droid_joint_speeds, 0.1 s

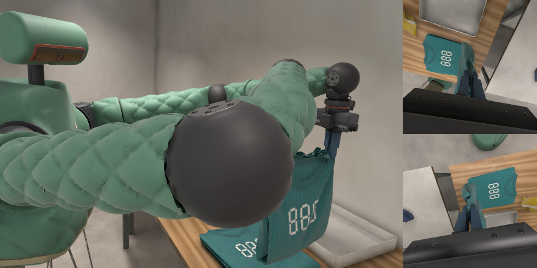R joints 109 41 -90 110 107 -96 45, 698 -123 412, 0 0 -100, -42 91 0, 6. L joints 100 17 -82 76 96 -103 -95, 879 -38 412, 0 1 -100, 42 -91 -1, 7. Torso joints 651. Base. Camera 444 -841 644, 8 97 -23, 100 -7 5

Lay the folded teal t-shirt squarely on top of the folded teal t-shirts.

[0.02, -0.04, -0.07, 0.02, -0.11, -0.09, 0.02, 0.95, -0.07, 0.07, 0.07, 0.09, -0.01, 0.16, 0.03, 0.95, 0.000, 0.000, 0.000, 0.00]
